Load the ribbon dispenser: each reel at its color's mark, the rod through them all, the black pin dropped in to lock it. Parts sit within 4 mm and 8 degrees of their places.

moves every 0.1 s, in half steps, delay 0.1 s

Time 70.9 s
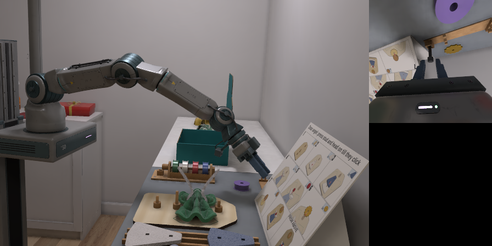C510 R573594537564571471540500591026e456517566

hold
hold
R500500500
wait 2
R508506497
R516514494501502498500
R522522490
R526524490
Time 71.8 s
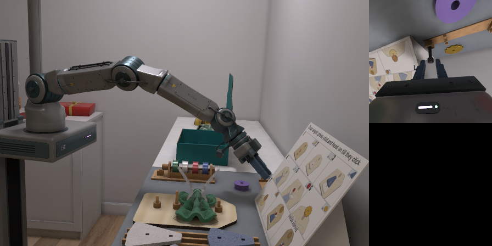C510 R575596536564571471541500591026e457521566

R520520489
R511514494
R505504498
hold
hold
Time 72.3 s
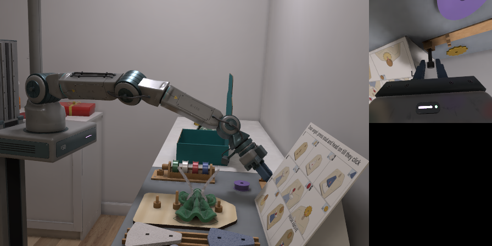C510 R579600534565571471541500591026e459532566

R500498500498500499482
hold
R500500500500500500500
hold
hold
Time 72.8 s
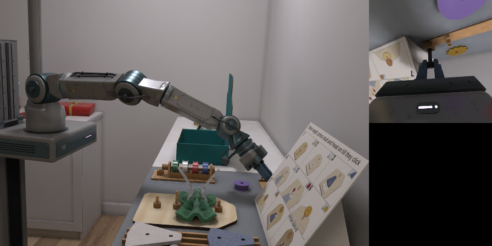C510 R579600534565570471541500591016e459532567

hold
R500494500
R500486500
R497474503
R491462505500498500500
R477446512500496500500
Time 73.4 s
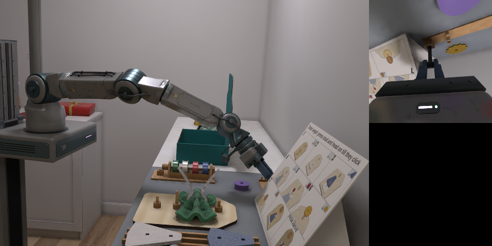C510 R579598534565570471541500591016e459530566

R461436520500494500500
R441432529500492500500
R426436535502490501500e449372502
R416440542501490503500e445376515
R411444544499490502500e444384532
